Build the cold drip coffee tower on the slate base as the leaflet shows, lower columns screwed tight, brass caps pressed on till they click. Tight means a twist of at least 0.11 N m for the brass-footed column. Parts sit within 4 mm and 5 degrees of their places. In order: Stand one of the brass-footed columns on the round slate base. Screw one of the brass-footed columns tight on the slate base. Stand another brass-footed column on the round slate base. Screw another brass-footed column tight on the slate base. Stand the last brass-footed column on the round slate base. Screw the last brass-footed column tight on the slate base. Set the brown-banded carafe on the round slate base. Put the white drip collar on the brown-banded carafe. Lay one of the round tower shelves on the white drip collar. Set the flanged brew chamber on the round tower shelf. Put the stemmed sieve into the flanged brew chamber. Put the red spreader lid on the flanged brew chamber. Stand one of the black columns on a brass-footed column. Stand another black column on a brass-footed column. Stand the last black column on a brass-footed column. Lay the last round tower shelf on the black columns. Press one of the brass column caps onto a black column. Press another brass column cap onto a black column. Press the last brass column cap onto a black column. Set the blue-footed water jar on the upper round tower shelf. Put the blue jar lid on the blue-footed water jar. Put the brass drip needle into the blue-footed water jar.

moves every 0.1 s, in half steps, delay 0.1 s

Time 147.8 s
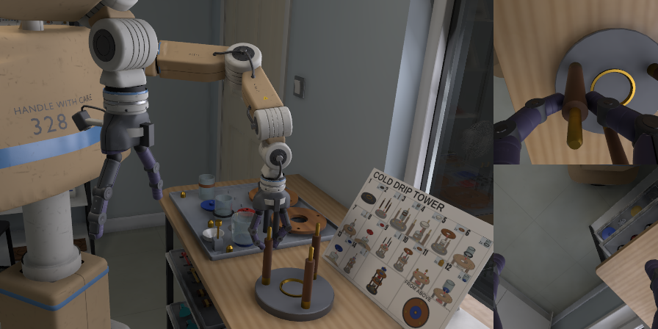C520 R461575402500600500538500592126t500426646i500574647e418499370 L520640499500600500598500520015t500515645i500484646e498537537

L494496499500540500500
L494496499500540500500e499502494
L494496499500538500500e500512500
L494496499500538502500
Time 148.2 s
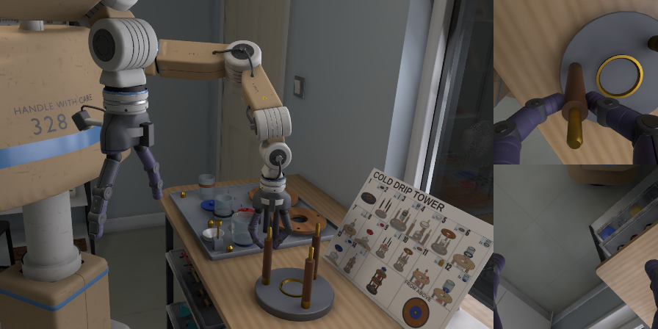C520 R460575402500600500538500592126t500426646i500574647e418499370 L520640499500600500600500494015t500515645i500484646e498536537

L494496499500538502500
L494496499500540500500
L494496499500538500500
L494496499500538500500e501508496
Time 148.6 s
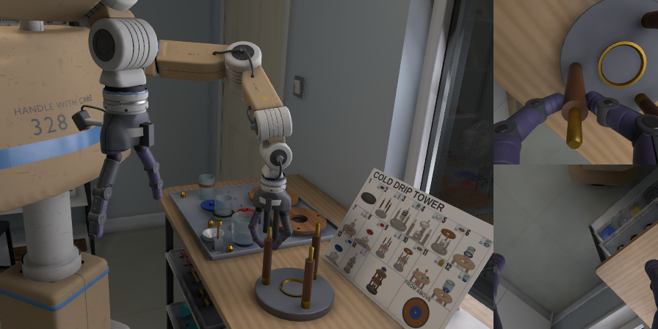C520 R460575402500600500538500592126t500426646i500574647e418499370 L520640499500600500593500464015t500515645i500484646e498536537

L494496499500538500500
L492496500500538500500
L492496500500540502500
L494496499500540502500e499508494
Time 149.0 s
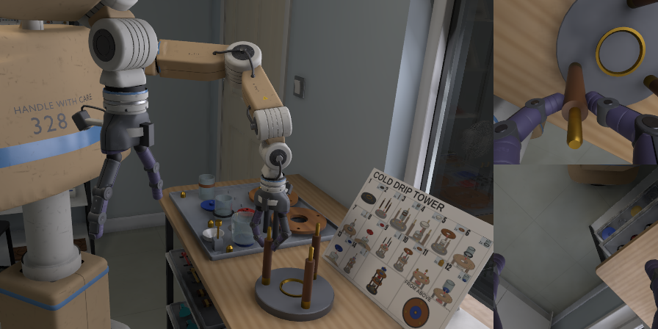C520 R460575402500600500538500592126t500426646i500574647e418499370 L520640499500600500582500443015t500515645i500484646e498536537

L494496499500538500500
L492496500500538500500
L492496500500538500500
L494496499500532502500e499508494
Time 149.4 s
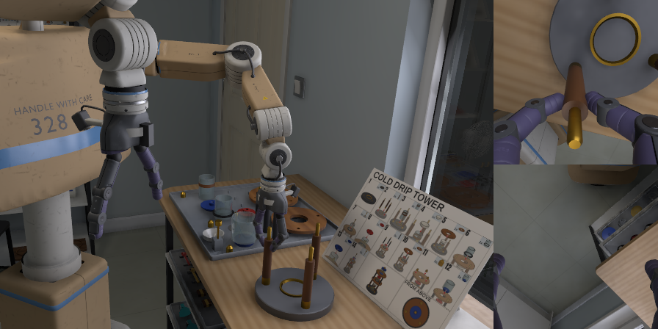C520 R460574402500600500538500592126t500426646i500574647e418499370 L520640499500600500560500420015t500515645i500484646e498536537

L494496501500522502500
L494496501500516500500
L494496501500514500500
L496496501500496500500
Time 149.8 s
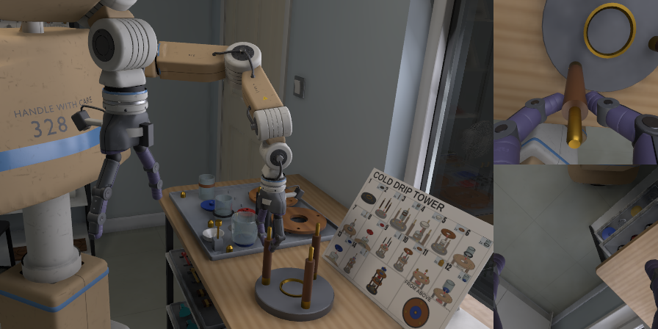C520 R460574402500600500538500592126t500426646i500574647e417499370 L520640499500600500548500412015t500515645i500484646e498537537

hold
hold
hold
hold
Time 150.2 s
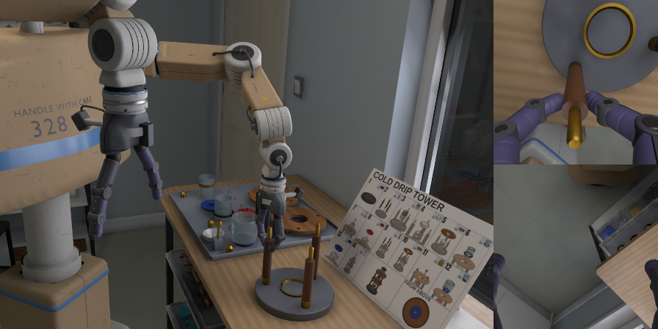C520 R460575402500600500538500592126t500426646i500574647e417499370 L520640499500600500550500413016t500516646i500483646e498537538

Lt500487495i500519492
L496494501t500496498i500506498
Lt500501500i500499500
Lt500503500i500497500
Lt500504500i500496500
hold
Lt500503500
hold
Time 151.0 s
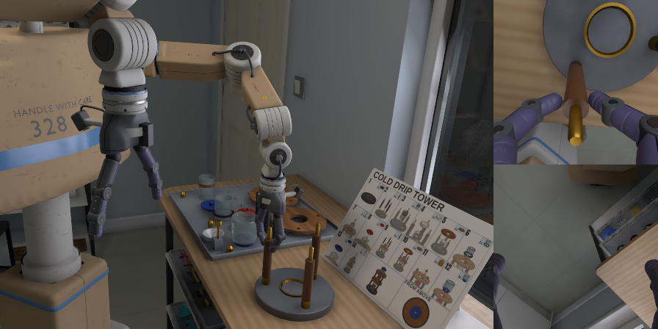C520 R460575402500600500538500592126t500426646i500574647e417499370 L520640499499600500550500413024t500520646i500480646e498537538

L500498500t500502500i500499500
hold
L498498500i500499500
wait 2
L496470509t500503500i500497500
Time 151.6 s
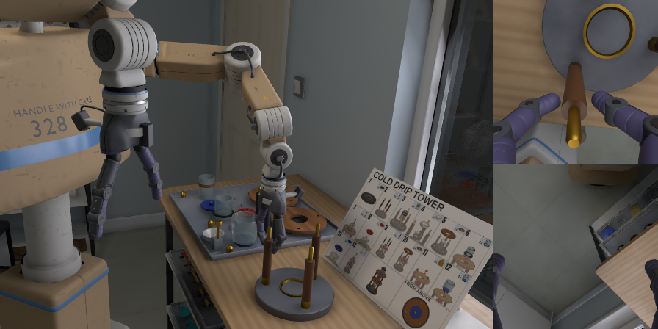C520 R460575402500600500538500592126t500426646i500574647e417499370 L520640499499600500550500413028t500523646i500478646e498537537

L492442518501496498500
L490418529501492498500i500497500
L488414538501490498500t500506500i500494500
L487432548503488497500t500517500i500483500
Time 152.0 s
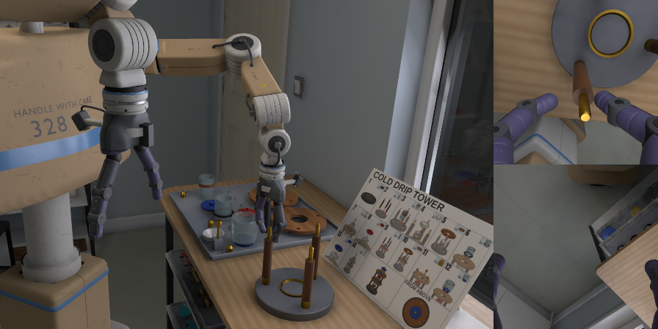C520 R460575402500600500538500592126t500426646i500574647e417499370 L519628503501600500553499415035t500526646i500475646e497527546

L483464559505486497500t500518500i500481500
L478490579507480494500
L474506599506476492500i500493500
L470514610508474492500
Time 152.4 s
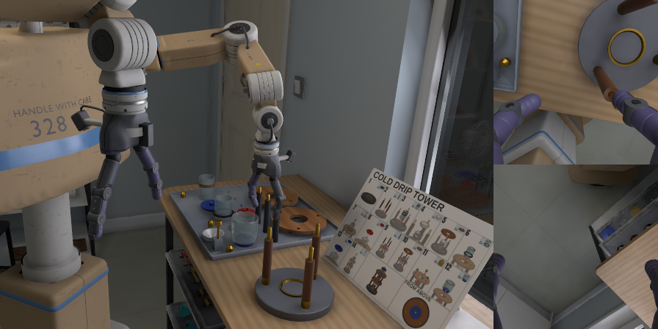C520 R460575402500600500538500592126t500426646i500574647e418499370 L517622514504600503561500421069t500543646i500458647e496524555

L471518612509472494500e478522579
L472518607509474494500
L470520610511472493500
L470518608511474493500
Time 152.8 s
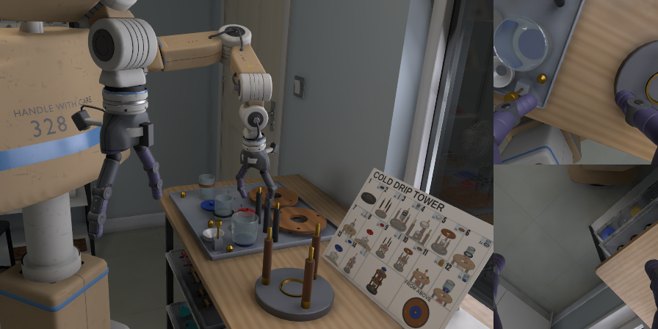C520 R460575402500600500538500592126t500426646i500574647e417500370 L511626537509599509575500434072t500545646i500456647e490528573

L472518607511474493500
L470518610511472493500
L472518607511472493500
L471518605511474495500
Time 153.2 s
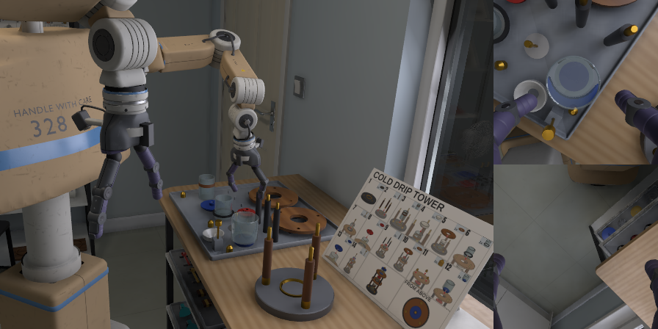C520 R460575402500600500538500592126t500426646i500574647e418500370 L506630560510598518586500449072t500545646i500456647e482532588

L472516607511474495500
L472518607511472495500
L472518607513472495500
L471518605514474497500
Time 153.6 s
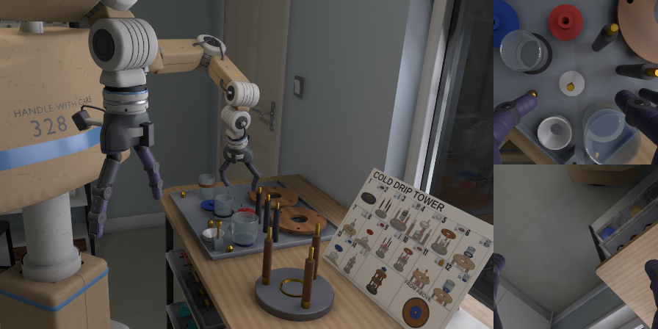C520 R460575402500600500538500592126t500426646i500574647e418500370 L500635585509596528595500470072t500545646i500456647e467539602

L471516605512474497500
L472518609512472497500
L474516607514474497500
L475514596512476497500
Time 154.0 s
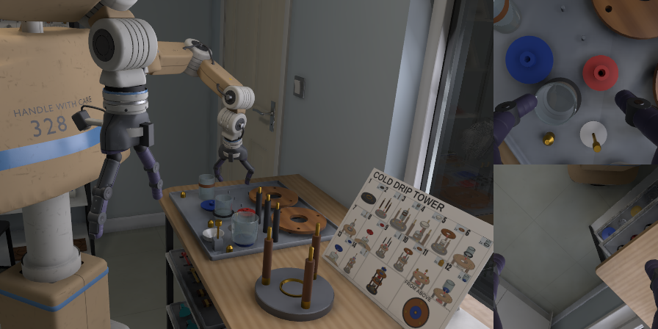C520 R460575402500600500538500592126t500426646i500574647e418500370 L495639605504593536599501486072t500545646i500456647e459541607

L481510574510482498500
L488504544506490499500
L495498514504496499500
hold
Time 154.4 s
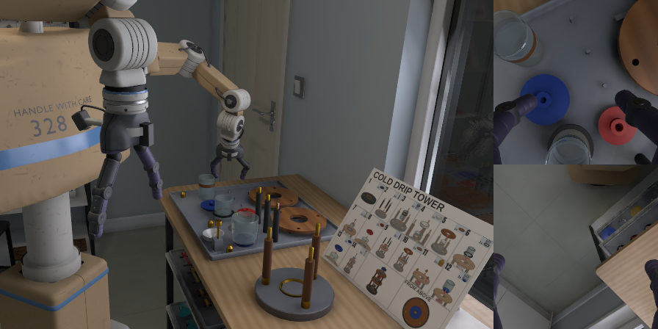C520 R460575402500600500538500592126t500426646i500574647e418500370 L492642621500591542600500499072t500545646i500456647e455542609

hold
hold
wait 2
L495496497
hold
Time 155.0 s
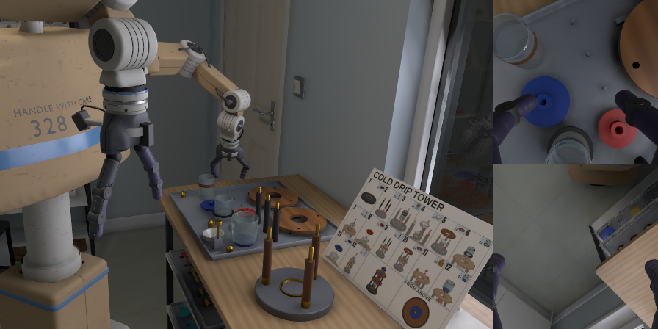C520 R460575402500600500538500592126t500426646i500574647e418500370 L492642621500591542600500500072t500545646i500456647e455542608

hold
hold
B498502505
B491509519
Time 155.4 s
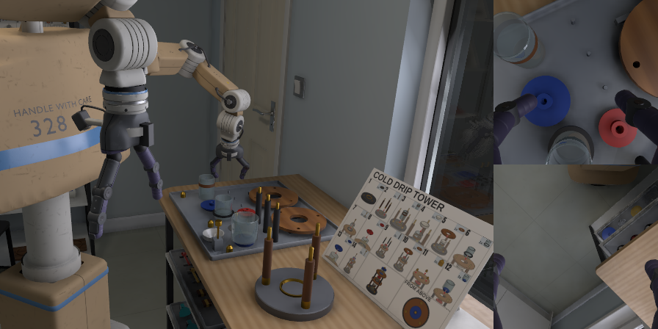C520 R460575402500600500538500592126t500426646i500574647e418500370 L491642621500591542600500500072t500545646i500456647e455542608

B484517534
B481520540
B484517535
B491509520
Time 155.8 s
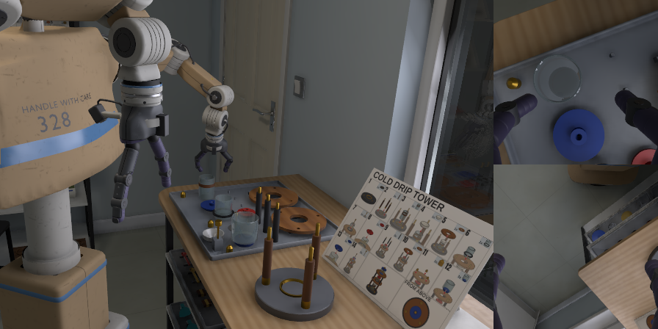C520 R463574418500600500530500596126t500426646i500574647e423499380 L474642638496591542600500509072t500545646i500456647e441542620

hold
hold
hold
hold
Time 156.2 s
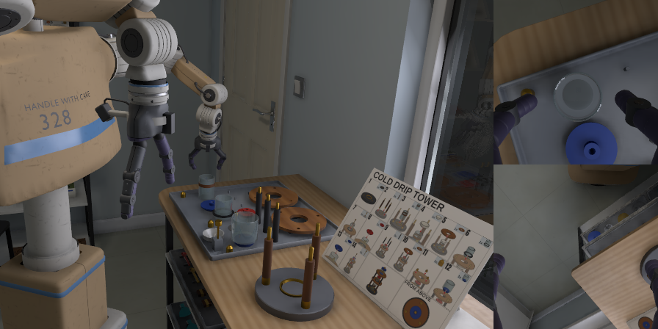C520 R465575419499600501528500596126t500426646i500574647e425500383 L471641640495590543599500511073t500545646i500456647e436542625

hold
hold
hold
hold
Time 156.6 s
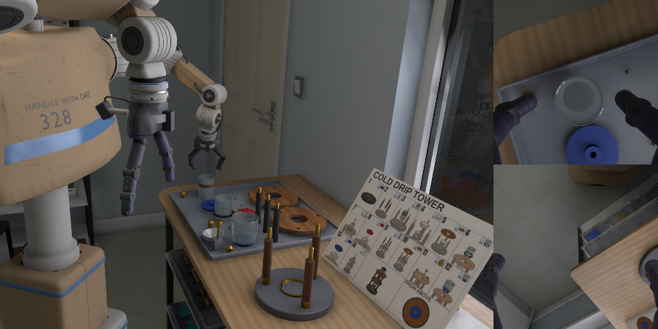C520 R464574421500600500527500596126t500426646i500574647e426500384 L470642642495591542599500511073t500545646i500456647e435542625

hold
hold
L498514500
L502530500
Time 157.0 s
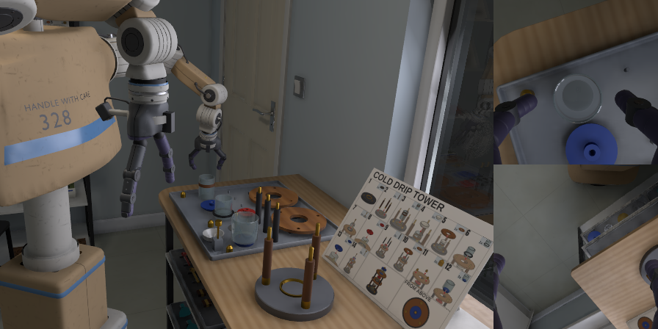C520 R464575420500600500528500596126t500426646i500574647e426500384 L470642641495591542599500511073t500545646i500456647e435542625

L503540497
L499540496t500494500i500506500
L497536497500500498500t500488500i500512500e525512486
L497532497t500488500i500512500e520518487
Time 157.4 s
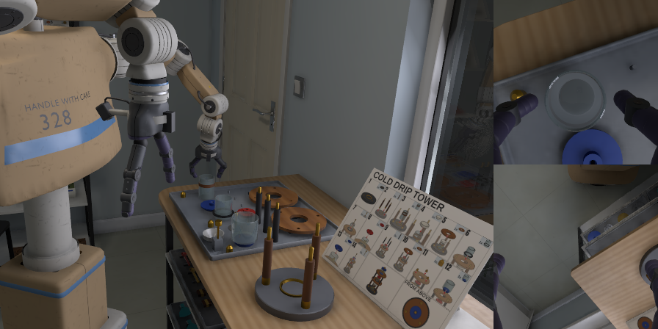C520 R465575420500600500528500596126t500426646i500574647e426500384 L471651641495590542599501511067t500542646i500458647e443543622

L496518499t500497500i500505500e511512493
Lt500490498i500517497e505506497
Lt500478494i500533490
Lt500471491i500541485
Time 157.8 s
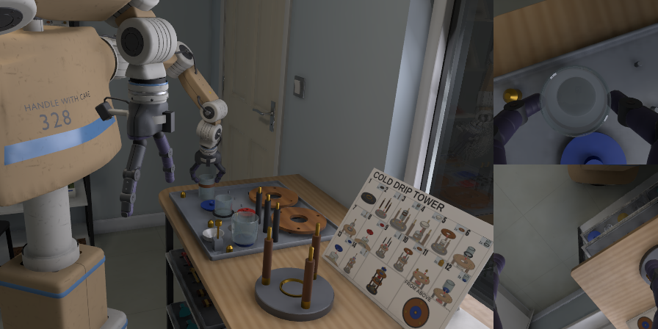C520 R464575420500600500528500596126t500426646i500574647e426500384 L471654641495591542599500511055t500536646i500465647e445545621

Li500540485
Lt500470490i500542483
hold
L498496500
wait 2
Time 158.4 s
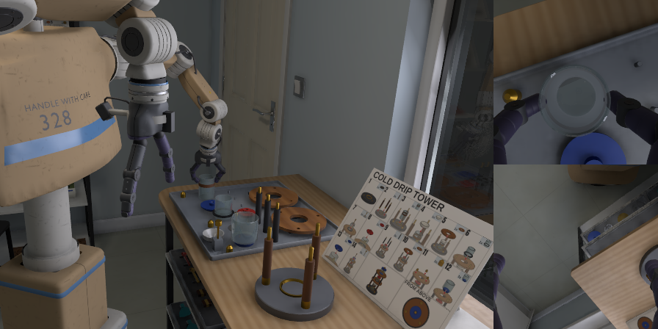C520 R464575420500600500528500596126t500426646i500574647e425500384 L471654641495591542599500511053t500534645i500465646e445545621

hold
L497470497
L500442492500502500500
L508420471500510500500
L519414448500518500500
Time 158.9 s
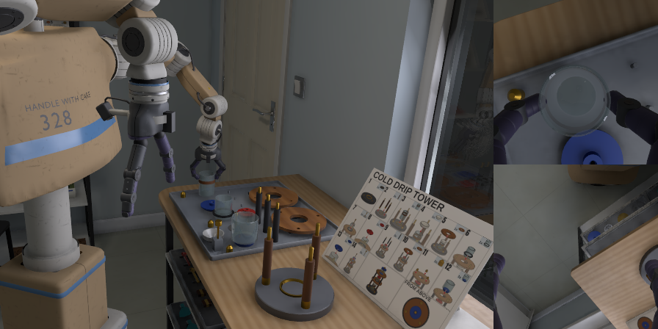C520 R465575420500600500528500596126t500426646i500574647e425500384 L471649641496591542599500511053t500534645i500465646e441543623

L530430427500526500500
L538450409502532500500
L542466400502538501500
L542472398500538502500
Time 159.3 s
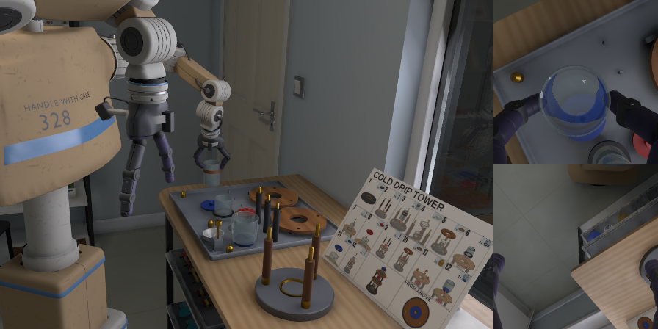C520 R464574420500600500528500596126t500426646i500574647e425500384 L477636627504591542600499494053t500534645i500465646e440541623

L542472400500538500500
L542472398500536500500e574490458
L541472396500538500500e580478446
Re502498501 L540474400500536500500e576470439
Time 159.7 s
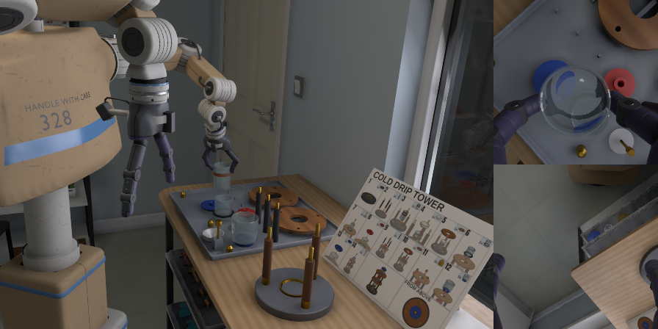C520 R464574420500600500528500596126t500426646i500574647e426499384 L488630604516590540593499464053t500534645i500465646e457539613

Re503502503 L542474398500538500500e574462431
L542474398499538502500e570460424
L540476400500536500500e561458420
L542480398500538500500e553466422
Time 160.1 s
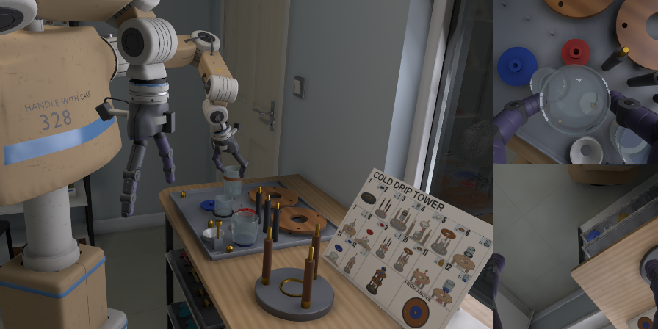C520 R465575420500600500528500596126t500426646i500574647e426500384 L496626586524590535582500443053t500534645i500465646e469533603

L540486400500538500500e543480428
L542488398498538500500
L540494400498538500500
L544496397498538500500
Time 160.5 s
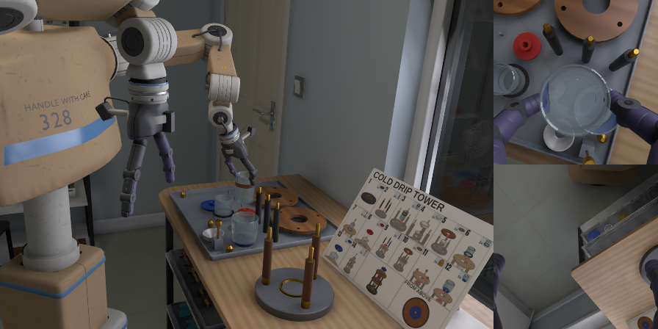C520 R465575420500600500528500596126t500426646i500574647e426499384 L505623565532590528564500423053t500534645i500465646e478528587

L544496397500538498500
L542498398500538498500
L540498400498538499500
L542498400498540500500
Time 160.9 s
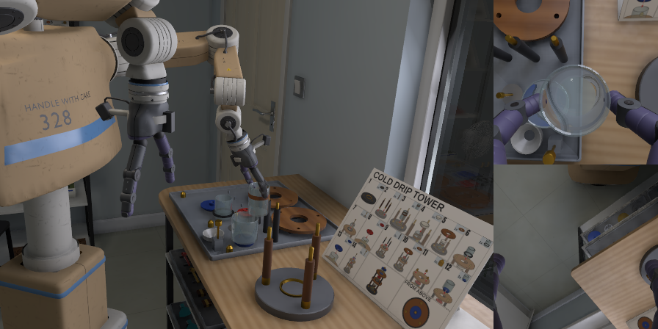C520 R465575420500600500528500596126t500426646i500574647e426499384 L515624544538591518541500409053t500534645i500465646e483529574

L541500402500538500500
L542502400500538498500
L543508402498538499500
L543516402498538499500
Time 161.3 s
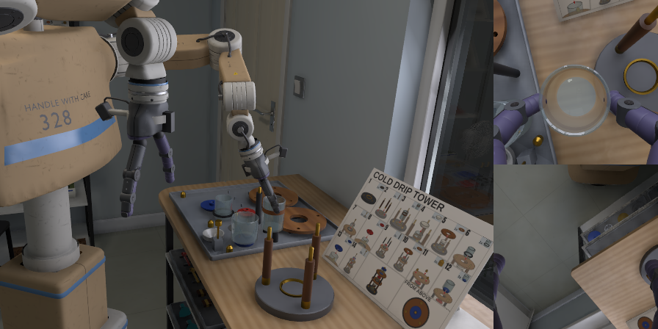C520 R464575420500600500528500596126t500426646i500574647e426499384 L524624523541591507515501401053t500534645i500465646e486530561

L543528404498538499500
L541540410500536498500
L534556426500530498500
L527570440497524497500
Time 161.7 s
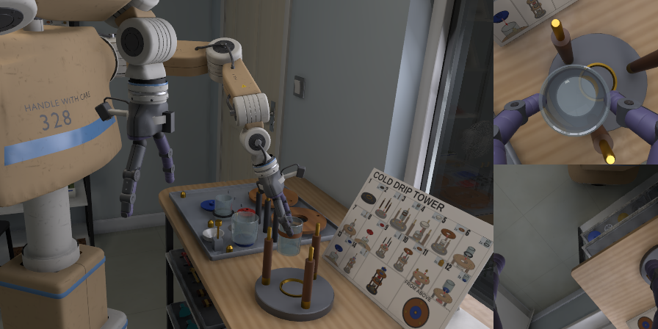C520 R464575420500600500528500596126t500426646i500574647e425499384 L534631503541591496489500401053t500534645i500465646e486537547

L514570464497516497500e487574462
L505556486
L500532502
hold
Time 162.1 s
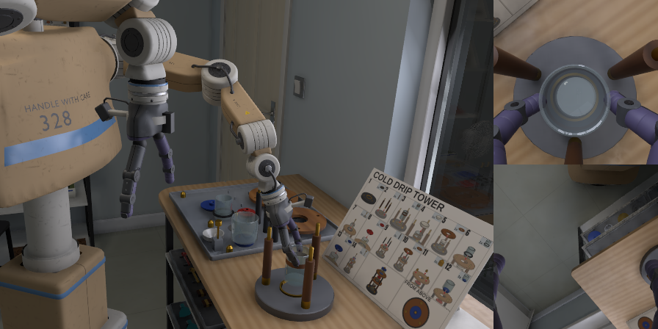C520 R464575420500600500528500596126t500426646i500574647e425500384 L538644493541591490477500403053t500534645i500465646e484549539

hold
L497498505500500500500
hold
hold
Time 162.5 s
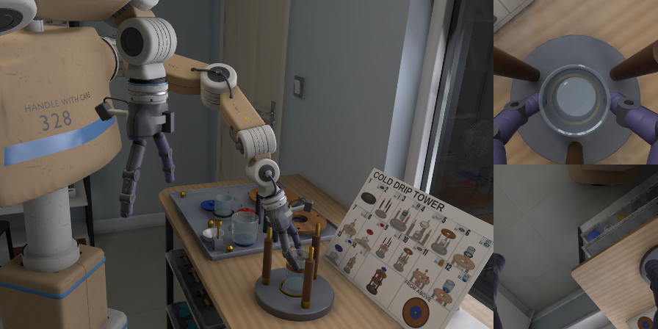C520 R464575420500600500528500596126t500426646i500574647e425500384 L538646494541591490477500403053t500534645i500465646e483551538

hold
hold
L497496503
hold
L497496503
L497496503
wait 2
L495498503
L493502504
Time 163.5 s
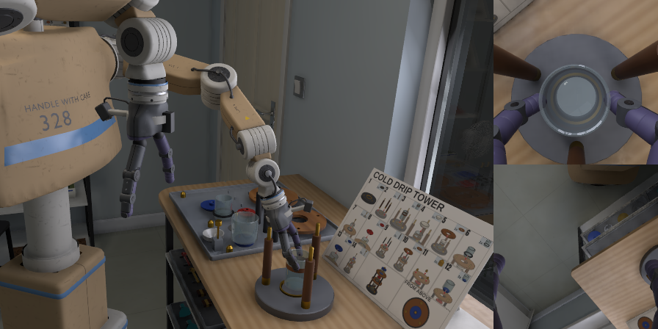C520 R464575420500600500528500596126t500426646i500574647e425500384 L538646494541591490477500403053t500534645i500465646e483551539

L491506504500500498500
L491506504
L495504503
L498504500
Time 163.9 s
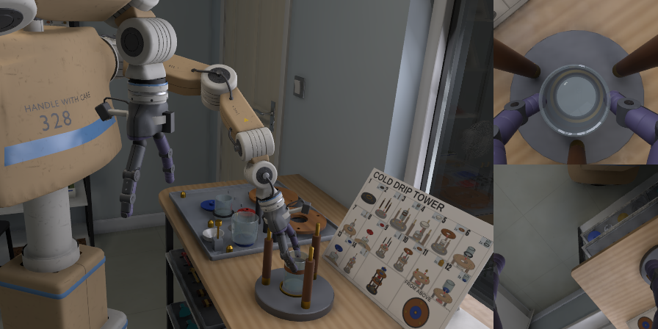C520 R464575420500600500528500596126t500426646i500574647e425500384 L537648495542590490477500403053t500534645i500465646e483552540

L498504500
L496504501
L496504501
L496504501
